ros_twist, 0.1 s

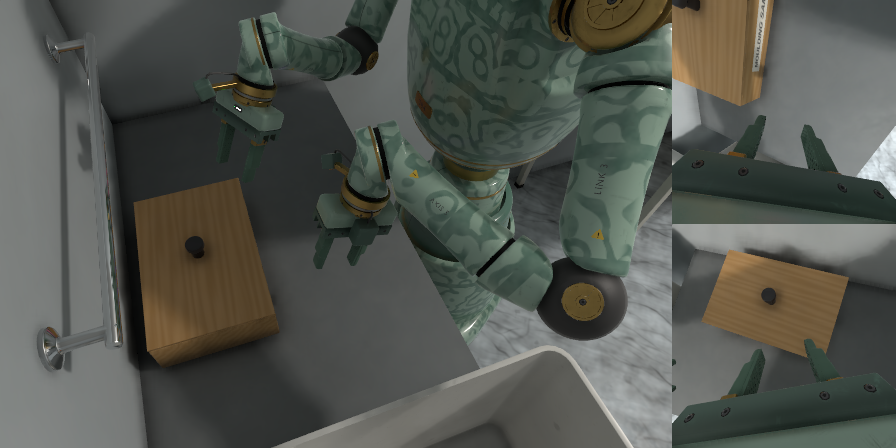R 505 -1 191, 42 21 -88, 46 -89 1, 56. L 399 206 140, 33 7 -94, -94 4 -33, 50. Base. Camera 540 583 782, -21 -55 -81, -94 35 -1

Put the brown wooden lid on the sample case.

right_twist: {linear: {x: -0.001, y: -0.001, z: 0.006}, angular: {x: 0.00, y: 0.00, z: 0.00}}
right_gripper: {position: 0.056}
left_twist: {linear: {x: 0.000, y: 0.000, z: 0.000}, angular: {x: 0.00, y: 0.00, z: 0.00}}
left_gripper: {position: 0.050}
cmd_vel: {linear: {x: 0.000, y: 0.000}, angular: {z: 0.00}}
